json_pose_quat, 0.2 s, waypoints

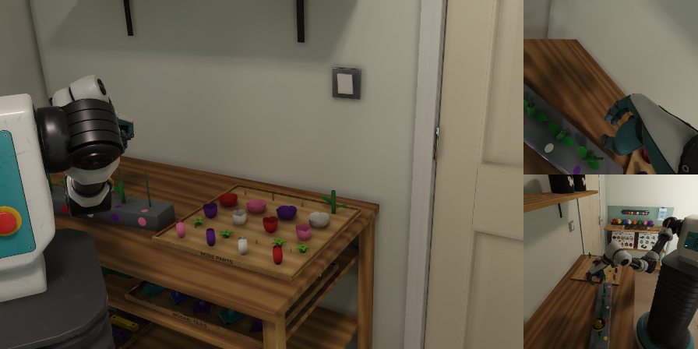R 620 -277 192, 0 0 -100, 80 -60 0, 25, tips 15 27 125, 23 66 125, 6 67 125, -10 40 66, -22 39 60. Base. Camera -948 -135 693, 87 -32 -37, -36 -93 -5
{"arm": {"position": [0.620, -0.277, 0.192], "rotation": [0.001, 0.893, 0.450, 0.000], "gripper": 0.025, "thumb": [0.015, 0.027, 0.125], "index": [0.023, 0.066, 0.125], "middle": [0.006, 0.067, 0.125], "ring": [-0.010, 0.040, 0.066], "little": [-0.022, 0.039, 0.060]}, "base": [0.000, 0.000, 0.000]}

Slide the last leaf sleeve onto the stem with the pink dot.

{"arm": {"position": [0.585, -0.337, 0.189], "rotation": [0.000, 0.917, 0.398, 0.000], "gripper": 0.024, "ring": [-0.010, 0.041, 0.065], "little": [-0.021, 0.039, 0.059]}}
